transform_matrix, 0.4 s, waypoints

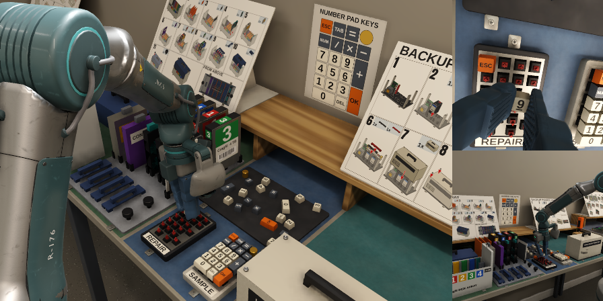R 450 245 62, 0 -17 -99, -5 -98 17, 14. Base. Camera 72 -344 699, 52 64 -57, 78 -63 0
matrix: 0.999 -0.046 -0.003 0.450 -0.046 -0.984 -0.172 0.245 0.005 0.171 -0.985 0.062; gripper: 0.014
base: 0.000 0.000 0.000

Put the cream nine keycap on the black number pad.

matrix: 0.996 0.091 0.020 0.441 0.093 -0.981 -0.171 0.246 0.004 0.172 -0.985 0.055; gripper: 0.008
